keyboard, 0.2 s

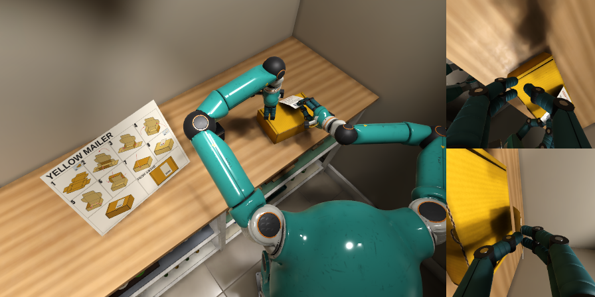R 319 838 732, -43 31 85, -15 -95 28, 0, tips 0 -5 145, 12 8 146, -12 8 146. L 178 811 671, 9 99 7, 14 -8 99, 9, tips 0 14 145, 12 -12 146, -12 -12 146. Base. Camera 976, 0 85 53, 100 0 0

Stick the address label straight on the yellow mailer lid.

L> d22 f3 w38 k1 q11 j1 x1
